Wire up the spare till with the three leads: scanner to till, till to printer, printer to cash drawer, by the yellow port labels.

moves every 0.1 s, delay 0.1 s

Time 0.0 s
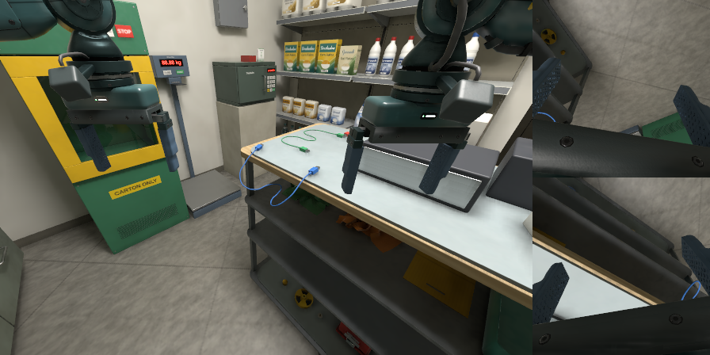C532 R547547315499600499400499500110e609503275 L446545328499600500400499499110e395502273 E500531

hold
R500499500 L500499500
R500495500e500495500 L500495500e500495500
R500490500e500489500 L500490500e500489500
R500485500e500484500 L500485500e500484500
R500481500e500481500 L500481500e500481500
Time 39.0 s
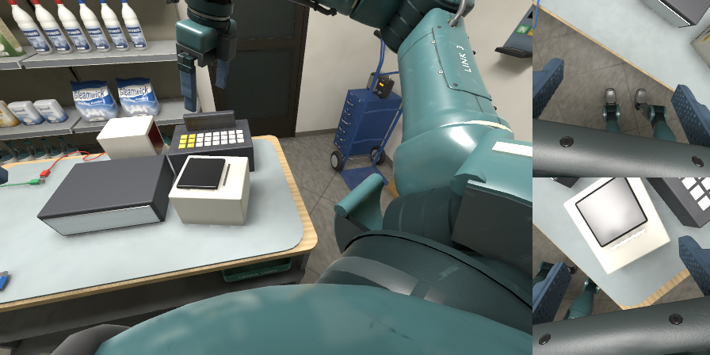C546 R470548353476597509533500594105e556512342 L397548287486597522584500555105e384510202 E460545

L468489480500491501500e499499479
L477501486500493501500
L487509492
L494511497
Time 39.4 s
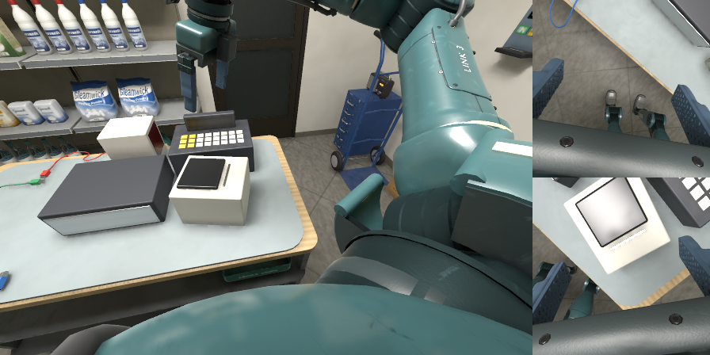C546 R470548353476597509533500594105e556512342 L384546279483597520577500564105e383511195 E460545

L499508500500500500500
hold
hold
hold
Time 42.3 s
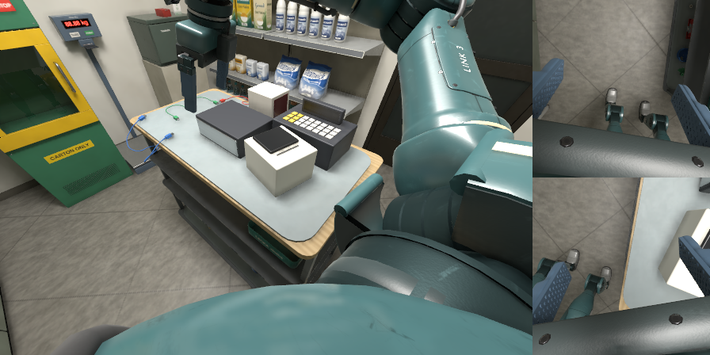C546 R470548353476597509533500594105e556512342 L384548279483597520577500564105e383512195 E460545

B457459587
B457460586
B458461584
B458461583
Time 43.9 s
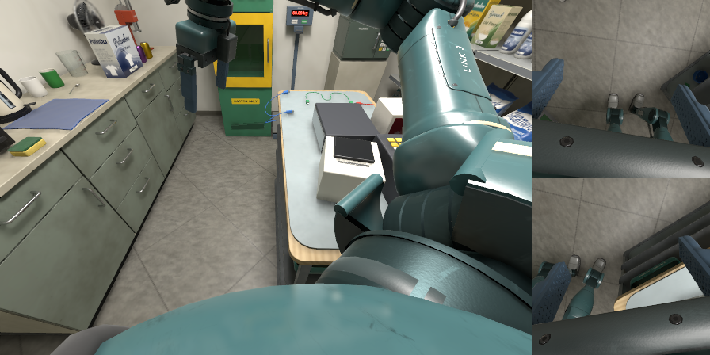C546 R470548353476597509533500594105e556512342 L384548279483597520577500564105e384512193 E460545

B486488526
B490491520
B493494514
B496497508
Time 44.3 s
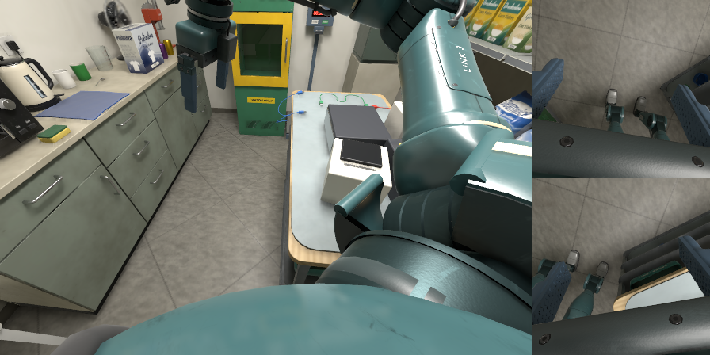C546 R470548353476597509533500594105e556512342 L384548279483597520577500564105e383512195 E460545

hold
hold
hold
hold
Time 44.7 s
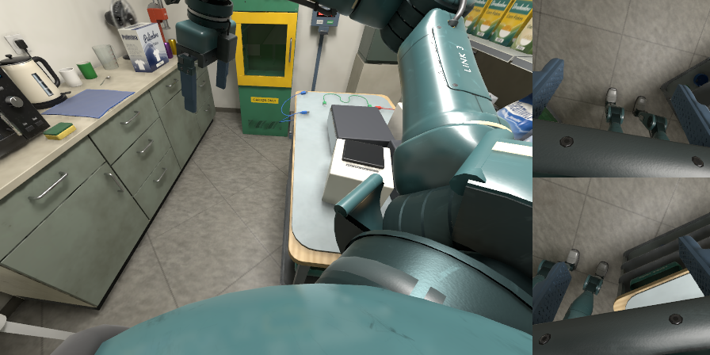C546 R470548353476597509533500594105e556512342 L384548279483597520577500564105e383512195 E460545

hold
hold
B498499501
B495497502
B490493504
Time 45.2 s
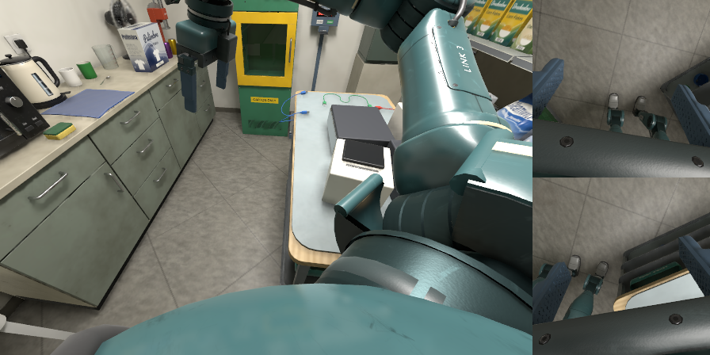C546 R470548353476597509533500594105e556512341 L384548279483597520577500564105e383512195 E460545

B484490506
B479487507
B475485509
B471482511
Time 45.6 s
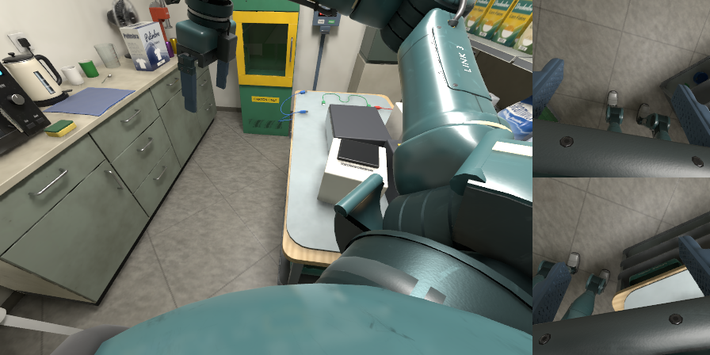C546 R470548353476597509533500594105e557512341 L384548279483597520577500564105e385512194 E460545

B467479512
B463476514
B459473516
B455471517
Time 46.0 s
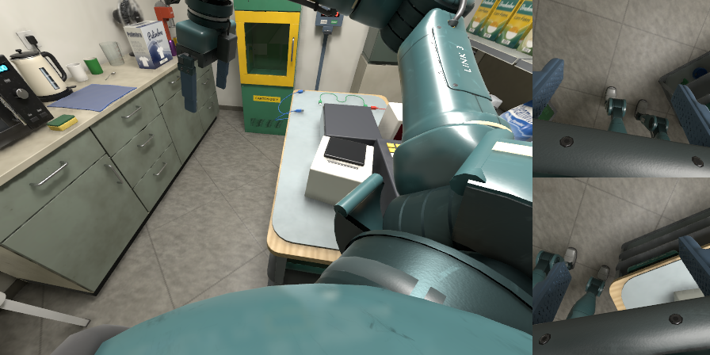C546 R470548353476597509533500594105e556512341 L384548279483597520577500564105e383512195 E460545

B452470517
B449468519
B447465520
B444463521
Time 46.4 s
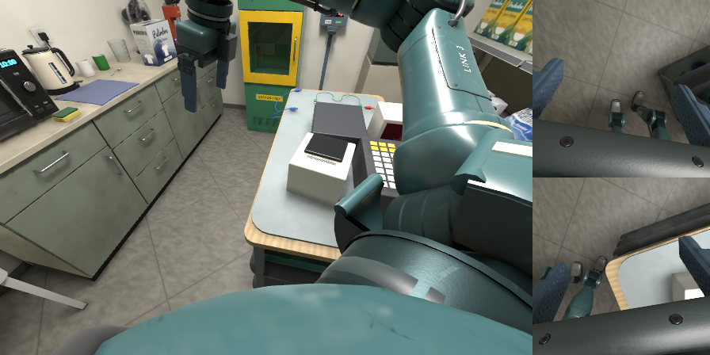C546 R470548353476597509533500594105e556512342 L384548279483597520577500564105e383512195 E460545

B441462522
B440461523
B438460524
B437459524
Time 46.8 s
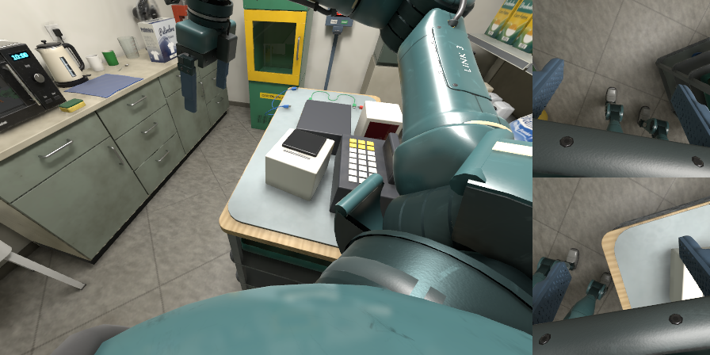C546 R470548353476597509533500594105e556512342 L384548279483597520577500564105e383512195 E460545

B437459524
B437459524
B436458524
B436458524
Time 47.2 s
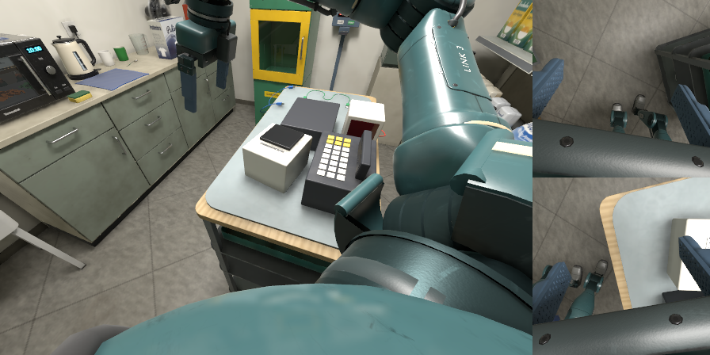C546 R470548353476597509533500594105e559512341 L384548279483597520577500564105e387512192 E460545

B437459523
B438460523
B439461523
B441462523
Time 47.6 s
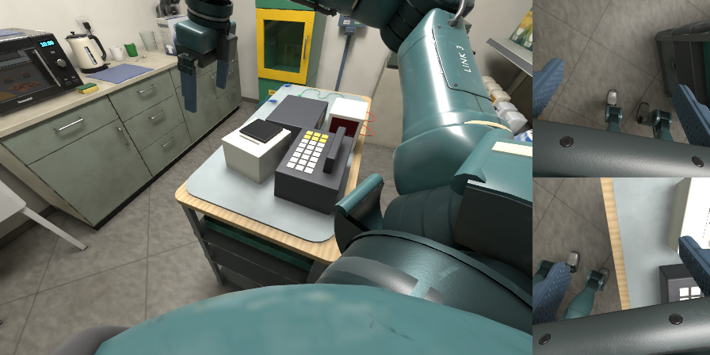C546 R470548353476597509533500594105e559512341 L384548279483597520577500564105e387512193 E460545

B443463521
B445464521
B448467520
B451469518
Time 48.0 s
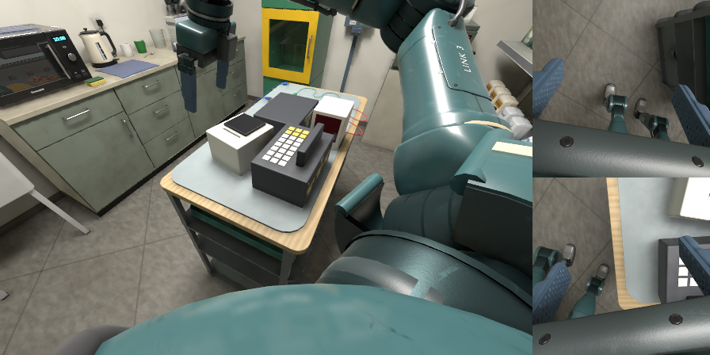C546 R470548353476597509533500594105e558512341 L384548279483597520577500564105e386512193 E460545

B454471517
B458473516
B462475515
B465478513
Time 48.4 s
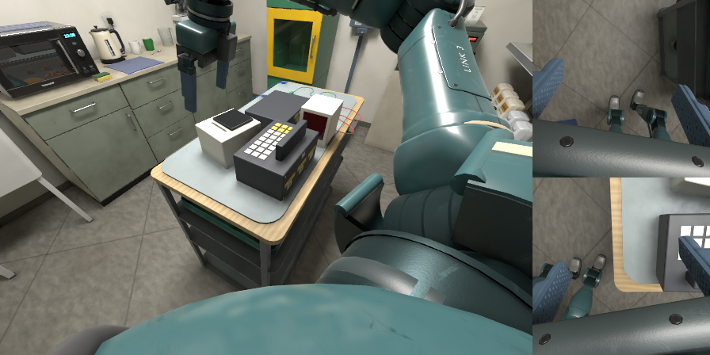C546 R470548353476597509533500594105e557512341 L384548279483597520577500564105e385512194 E460545

B470481511
B474484509
B478486508
B483489507
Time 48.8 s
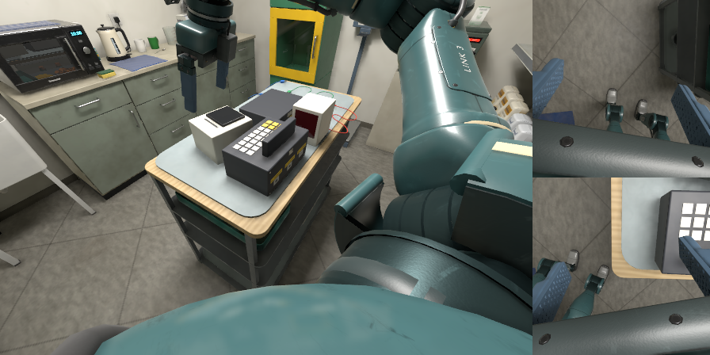C546 R470548353476597509533500594105e557512341 L384548279483597520577500564105e384512194 E460545

B488492505
B493495503
hold
hold
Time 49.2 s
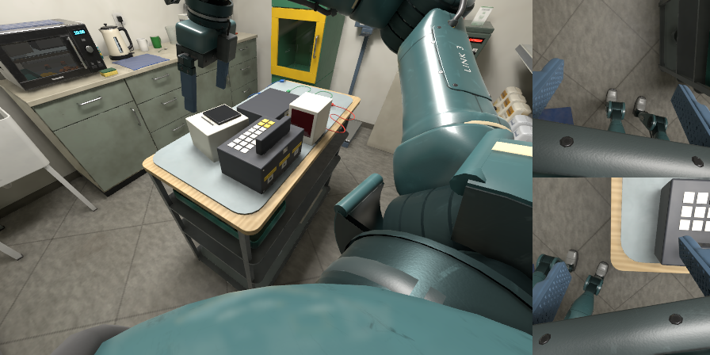C546 R470548353476597509533500594105e556512342 L384548279483597520577500564105e383512195 E460545

hold
hold
B499498501
B499496502
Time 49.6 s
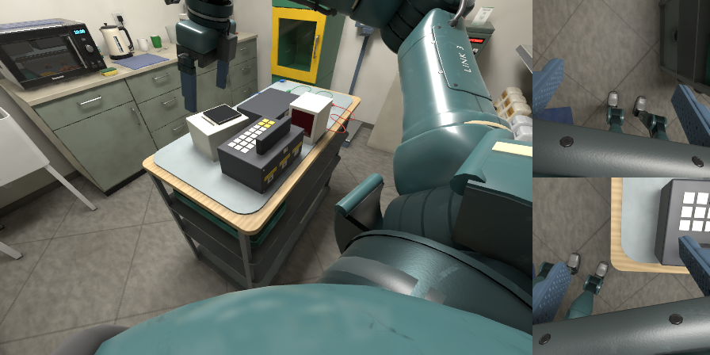C546 R470548353476597509533500594105e556512342 L384548279483597520577500564105e383512195 E460545

B498494503
B498493504
B498491505
B498489506
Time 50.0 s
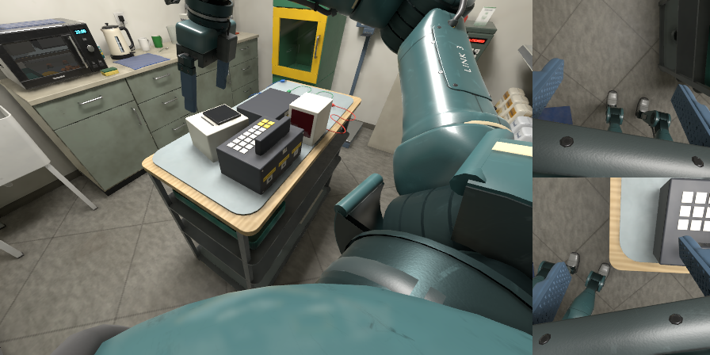C546 R470548353476597509533500594105e556512342 L384548279483597520577500564105e383512195 E460545

B498488506
B498486507
B497484508
B497483510
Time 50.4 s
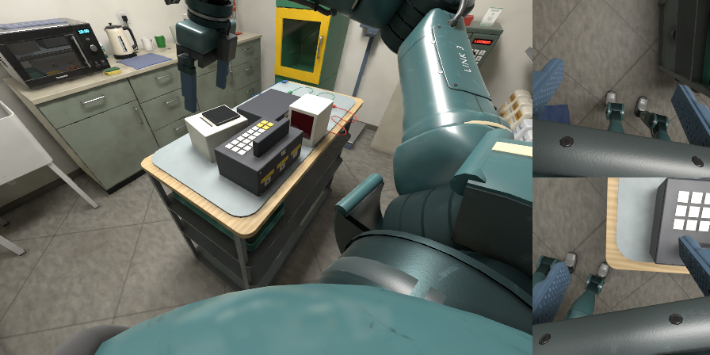C546 R470548353476597509533500594105e557512342 L384548279483597520577500564105e384512195 E460545

B496481510
B496480511
B496478512
B496477513
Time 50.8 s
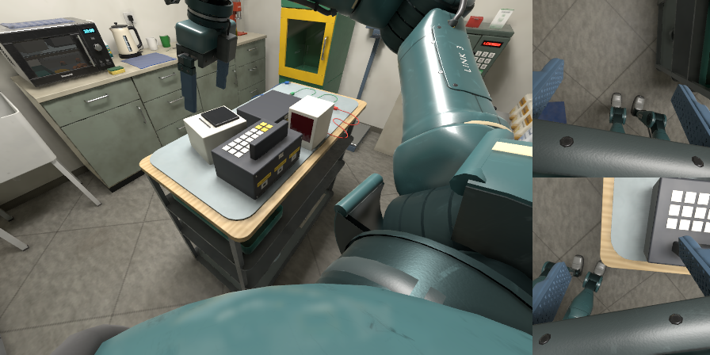C546 R470548353476597509533500594105e556512342 L384548279483597520577500564105e384512195 E460545

B496475513
B495473514
B495472515
B495471516
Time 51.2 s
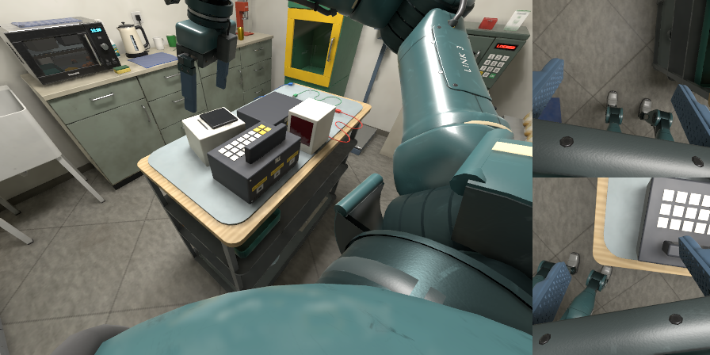C546 R470548353476597509533500594105e557512343 L384548279483597520577500564105e385512195 E460545

B495470516
B494469516
B494467517
B494466518
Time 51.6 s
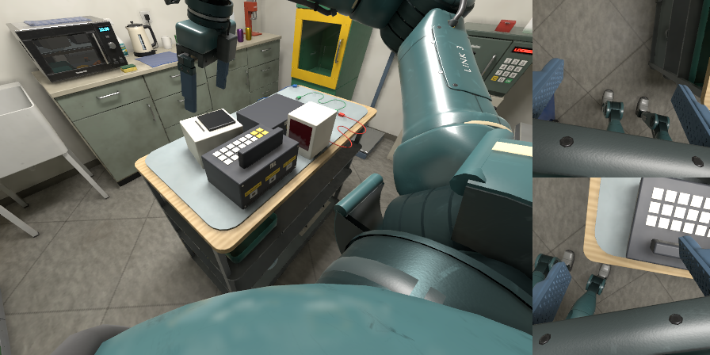C546 R470548353476597509533500594105e556512342 L384548279483597520577500564105e383512195 E460545

B494465519
B494464519
B494463520
B493462520
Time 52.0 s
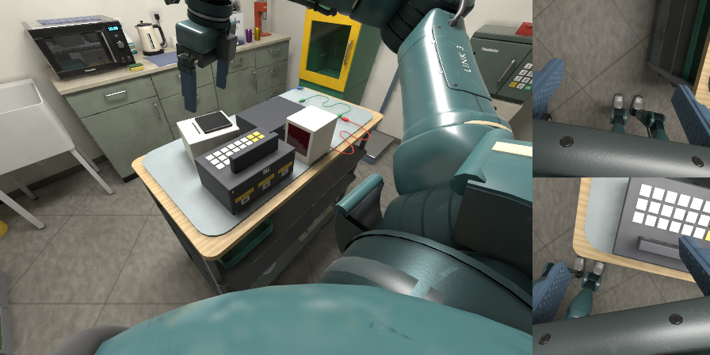C546 R470548353476597509533500594105e556512342 L384548279483597520577500564105e383512195 E460545

B493462521
B493462521
B493460522
B493460521
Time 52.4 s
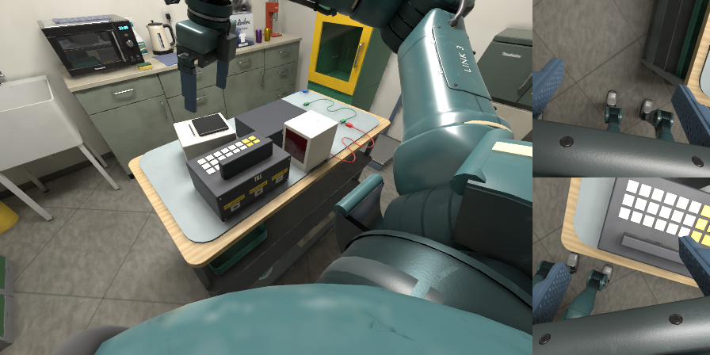C546 R470548353476597509533500594105e557512343 L384548279483597520577500564105e385512195 E460545

B493459521
B493459522
B493458523
B493458523
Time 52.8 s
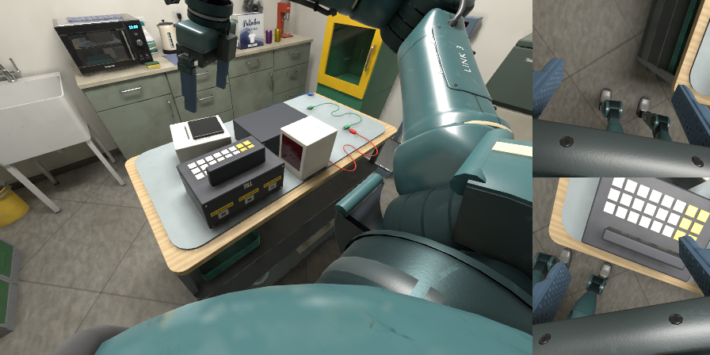C546 R470548353476597509533500594105e557512343 L384548279483597520577500564105e385512195 E460545

B493458522
B493457523
B493458522
B492458522
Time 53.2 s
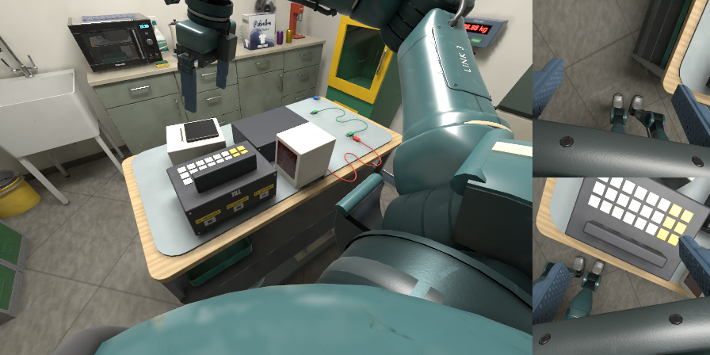C546 R470548353476597509533500594105e557512343 L384548279483597520577500564105e385512195 E460545

B492458523
B493457523
B493458523
B493459522
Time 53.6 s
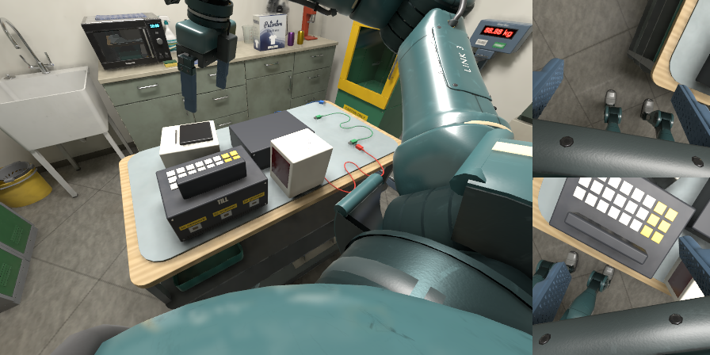C546 R470548353476597509533500594105e556512342 L384548279483597520577500564105e383512195 E460545

B493459522
B493459522
B493460521
B493460521
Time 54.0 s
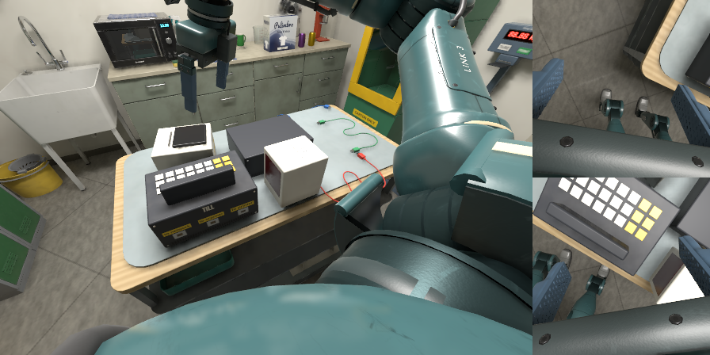C546 R470548353476597509533500594105e557512343 L384548279483597520577500564105e385512195 E460545

B493461521
B493462521
B494463520
B494463519
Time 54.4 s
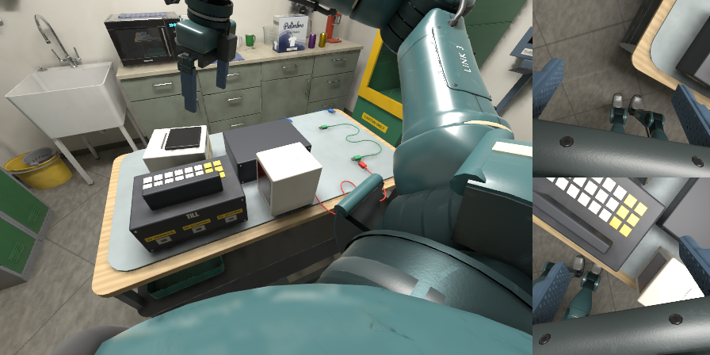C546 R470548353476597509533500594105e557512343 L384548279483597520577500564105e385512195 E460545

B494464519
B494465518
B494467518
B494468517
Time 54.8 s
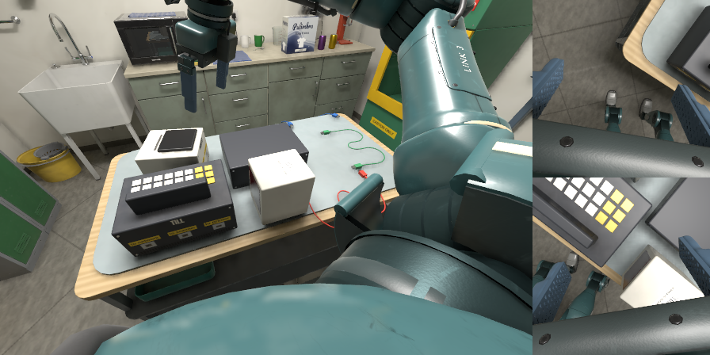C546 R470548353476597509533500594105e557512343 L384548279483597520577500564105e384512195 E460545

B494469517
B495470516
B495472515
B495473514
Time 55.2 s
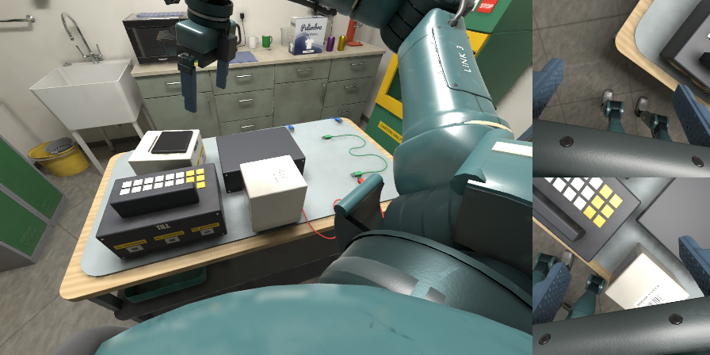C546 R470548353476597509533500594105e556512343 L384548279483597520577500564105e384512195 E460545

B495475514
B496476513
B496477512
B496478511
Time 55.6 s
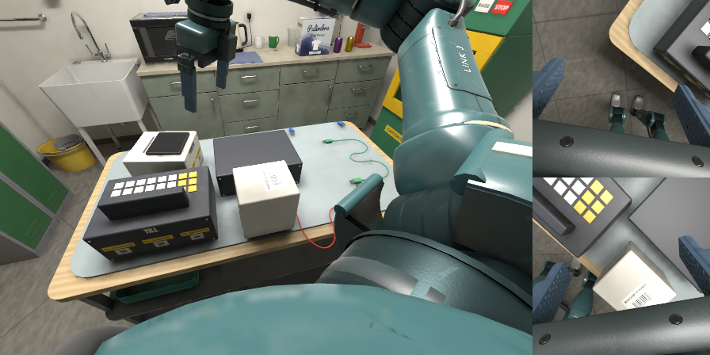C546 R470548353476597509533500594105e556512342 L384548279483597520577500564105e383512195 E460545

B496481511
B497482510
B497484509
B497485508
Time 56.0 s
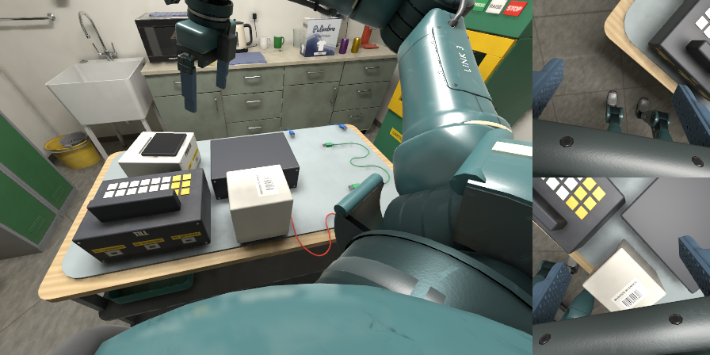C546 R470548353476597509533500594105e556512342 L384548279483597520577500564105e383512195 E460545

B497487507
B498488506
B498490505
B499492504
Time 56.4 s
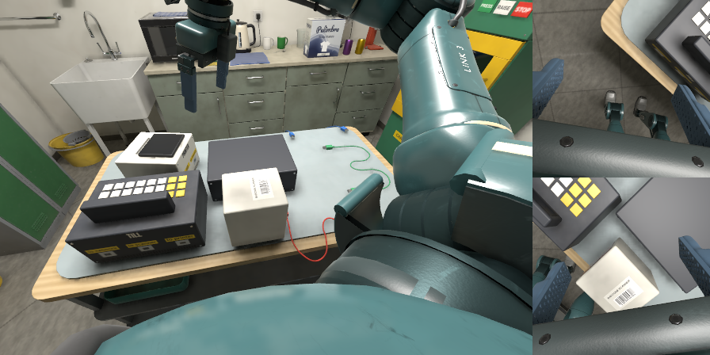C546 R470548353476597509533500594105e556512342 L384548279483597520577500564105e383512195 E460545

B499494503
B499496503
B499497502
hold
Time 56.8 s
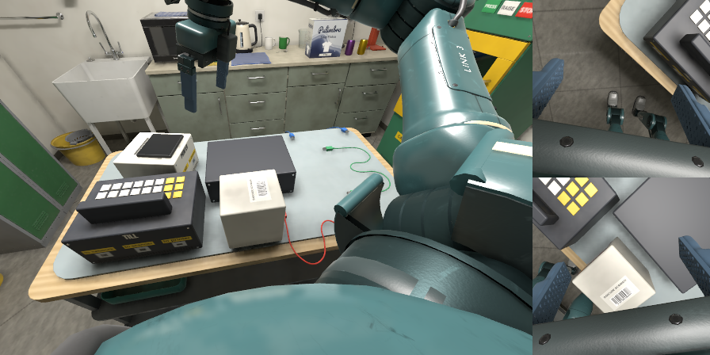C546 R470548353476597509533500594105e556512342 L384548279483597520577500564105e383512195 E460545

hold
hold
hold
hold
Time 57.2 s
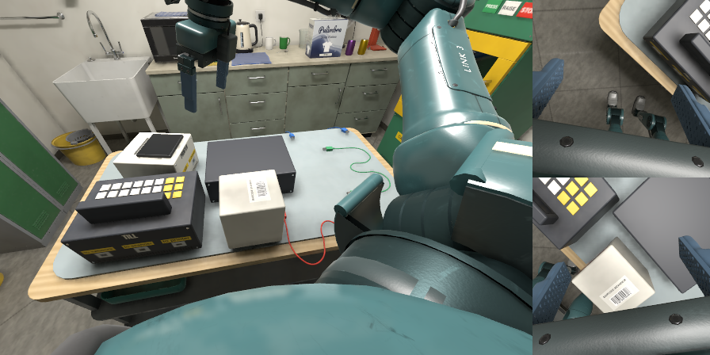C546 R470548353476597509533500594105e556512342 L384548279483597520577500564105e383512195 E460545

R500499500
R500495500
R499492501
R496494503499498499500
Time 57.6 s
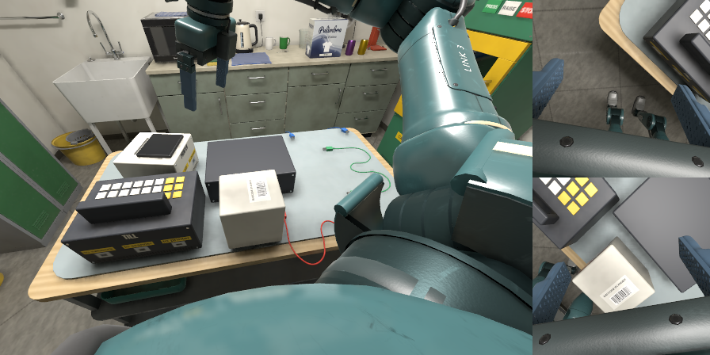C546 R470546354476597509533500594105e556511341 L384548279483597520577500564105e383512195 E460545

R493501507499495497500
R488516512498493495500
R484530515498491493489
R482540518498489492500
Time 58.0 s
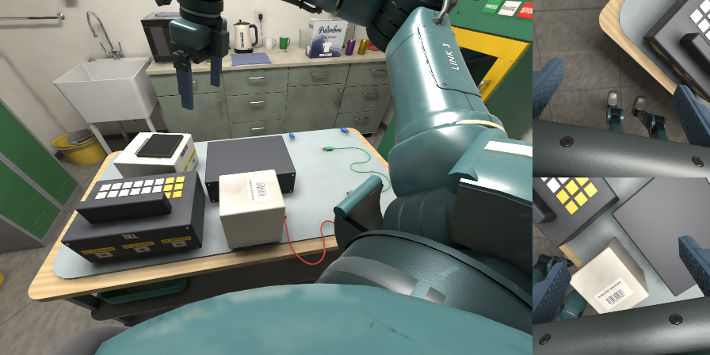C546 R464554359483599503522500598095e548513343 L384548279483597520577500564105e383512195 E460545

R482544519499489492483
R482545519499489492500
R482545519500488492486
R482544519500489492500
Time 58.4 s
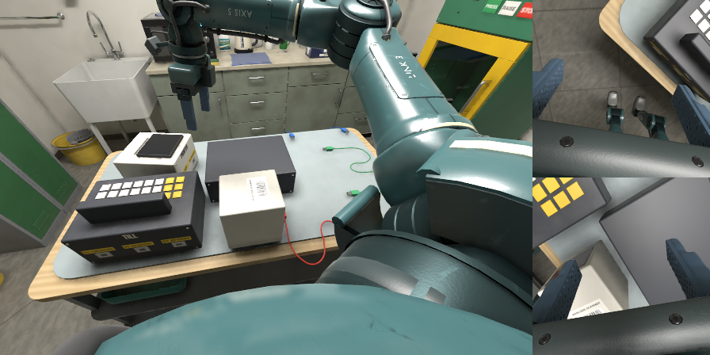C546 R458571366494600500507500600074e533520345 L384548279483597520577500564105e383512195 E460545

R482544519500489492486
R482543519501489492500
R482542518501489493500
R485538516501491494500
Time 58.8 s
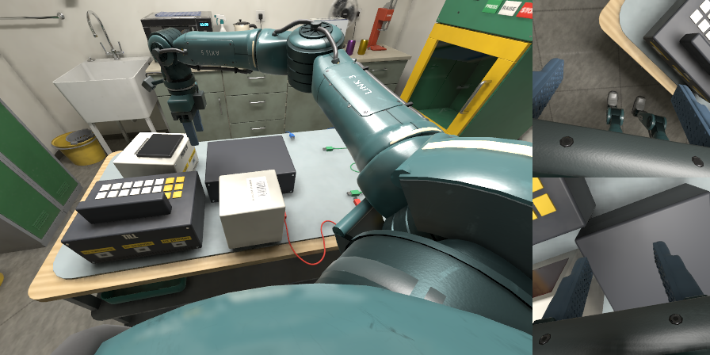C546 R450589373506600500491501600060e516529343 L384548279483597520577500564105e383512195 E460545

R488532513501493495500
R493522508501496497500
R497512504501498499500
hold
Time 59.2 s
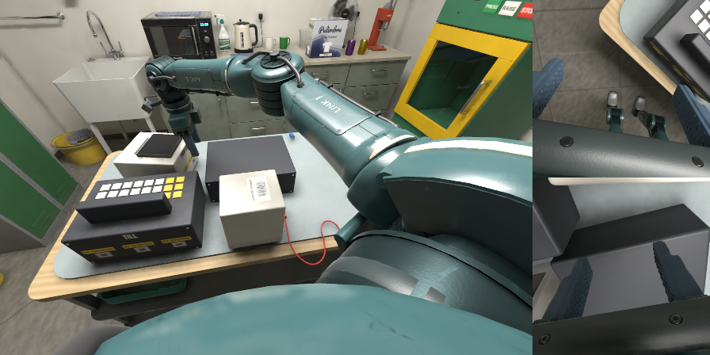C546 R447600377511599501484501599060e506536340 L384548279483597520577500564105e383512195 E460545

R500501500
hold
hold
R498506498
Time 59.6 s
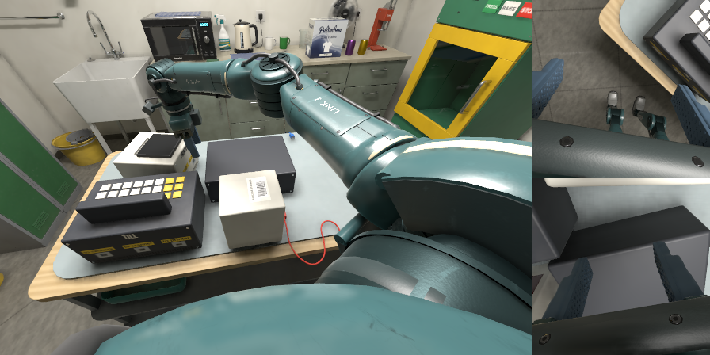C546 R447600377510599502484500599060e506536340 L384548279483597520577500564105e383512195 E460545

R496514497
R495527496
R496535497
R498532498
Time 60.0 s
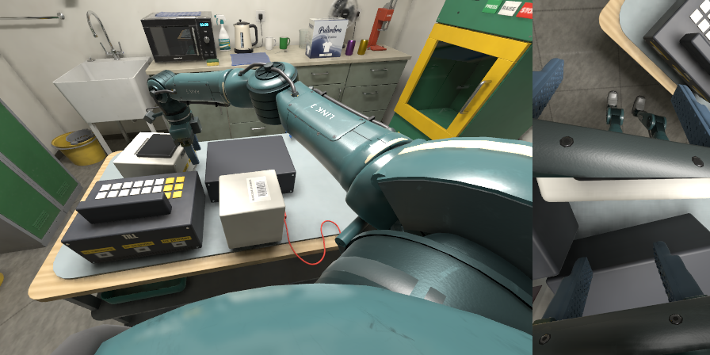C546 R445612375511599501484500599060e504541339 L384548279483597520577500564105e383512195 E460545

R501522500
R505512501
R508504502
R510500502
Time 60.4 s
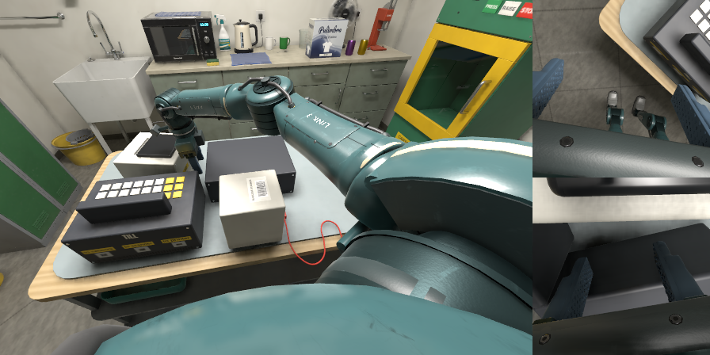C546 R448616376510599502484500599060e505544339 L384548279483597520577500564105e383512195 E460545

R510499501e512493506
R509500501
R509500502
R511501503
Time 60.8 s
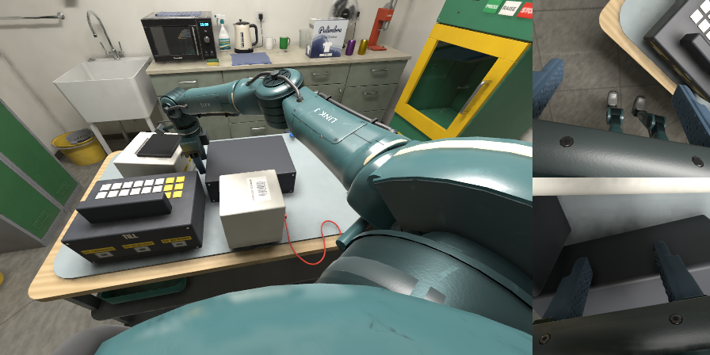C546 R450616376509600501483500599060e510542341 L384548279483597520577500564105e383512195 E460545

R514501504
R518501505
R521502506
R524502507
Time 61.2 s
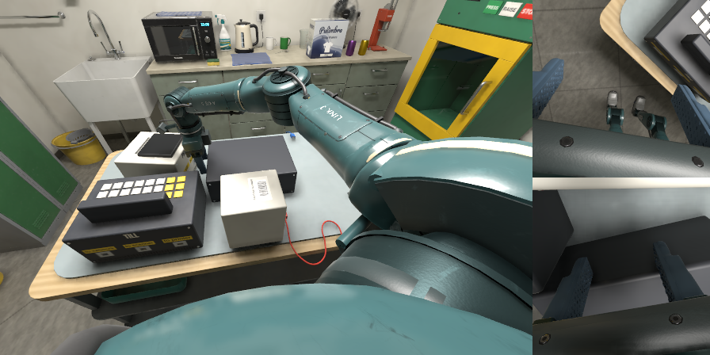C546 R451615375506600501483500599060e514541343 L384548279484597520577500564105e384512195 E460545

R527503508
R530503509
R532504510
R533504511
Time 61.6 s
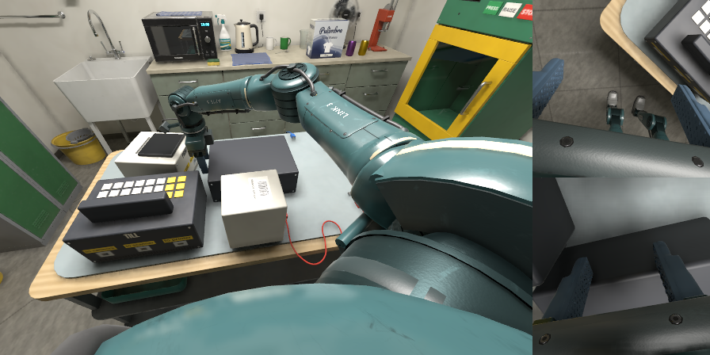C546 R453615375503600501483500599060e517541344 L384548279484597520577500564105e384512195 E460545

R535505511
R537505511
R538506511
R540506512
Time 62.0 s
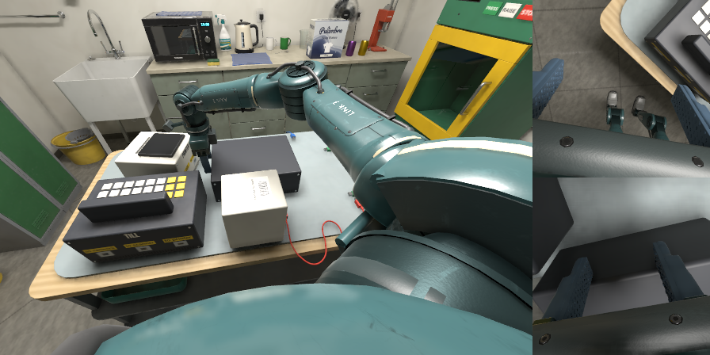C545 R455615376502600501482500598060e521540346 L384549279484597520577500564105e385512195 E460545

R540506512
R541506513
R542507513
R543507513
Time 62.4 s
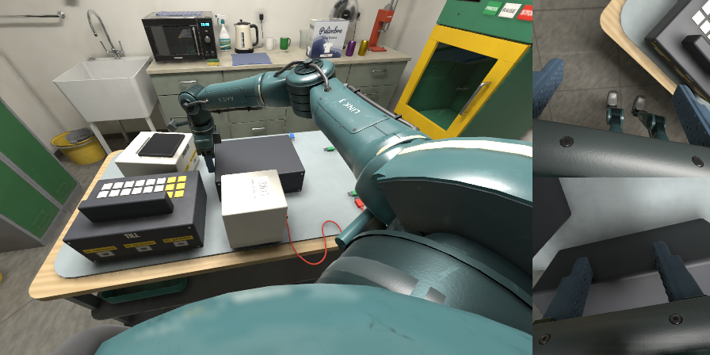C545 R458614376501600500481500598060e525540347 L384549279484597520577499564105e385512195 E460545

R542507513
R542507513
R542507513
R543507513
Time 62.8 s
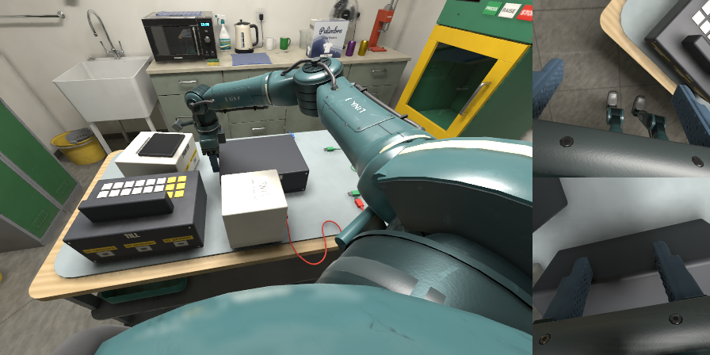C545 R462614377501600500481500598060e528539347 L384549279484597520577499564105e385512195 E460545

R504500501500500501500
R504500501
hold
hold
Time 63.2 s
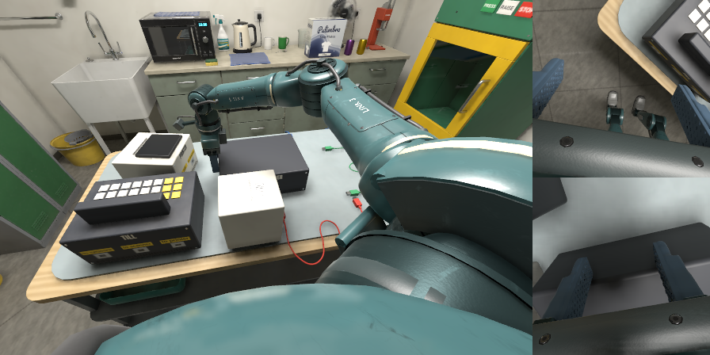C546 R459614376497600500480499598060e528540347 L384548279483597520577500564105e383512195 E460545

hold
hold
R504500501
R502500501
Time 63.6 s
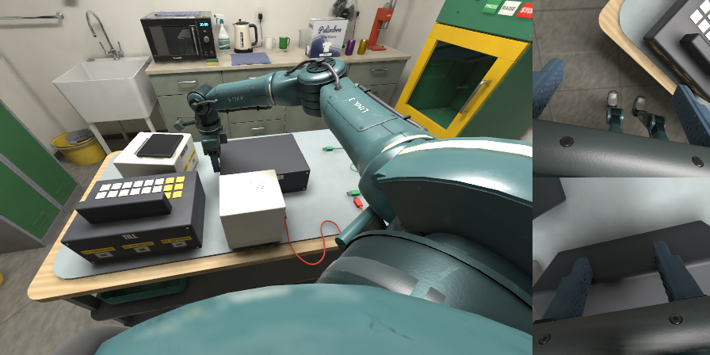C546 R460614376499600500480499598060e527540347 L384548279483597520577500564105e383512195 E460545

R501500501
hold
hold
R502500501
R504500501
